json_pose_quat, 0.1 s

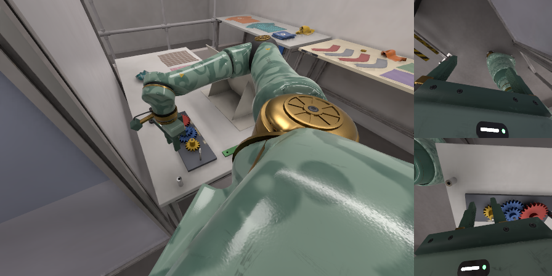R 364 -316 971, 0 -1 -100, 94 -33 1, 34. L 409 389 1098, 0 -1 -100, 0 -100 1, 110. Base. Head -62 48. Camera 100 -70 1382, 31 -59 -74, -88 -47 0
{"right": {"position": [0.364, -0.316, 0.971], "rotation": [0.005, 0.815, 0.580, -0.001], "gripper": 0.034}, "left": {"position": [0.409, 0.389, 1.098], "rotation": [0.003, 1.000, 0.001, 0.001], "gripper": 0.110}, "base": [0.000, 0.000, 0.000], "head": [-1.083, 0.838]}

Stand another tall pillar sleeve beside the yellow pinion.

{"right": {"position": [0.334, -0.279, 0.962], "rotation": [0.000, 0.791, 0.611, -0.001]}, "left": {"position": [0.409, 0.389, 1.099]}}
